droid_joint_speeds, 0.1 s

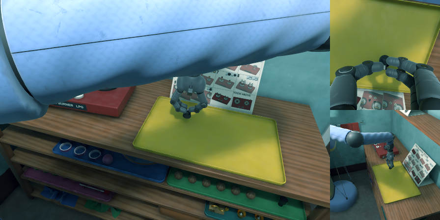R joints 98 54 -115 99 -71 1 37, 749 -431 103, 0 0 -100, -12 99 0, 5, tips 0 -15 159, 15 12 160, -15 12 160. Torso joints 748. Base. Camera 13 -562 677, 75 24 -61, 33 -94 5

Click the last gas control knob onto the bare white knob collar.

[0.07, -0.28, 0.06, 0.27, -0.08, 0.00, 0.53, 1.00, 0.000, 0.000, 0.000, 0.000, 0.000, 0.000, 0.000, 0.000, 0.000, -0.049, 0.000, 0.000, 0.00]
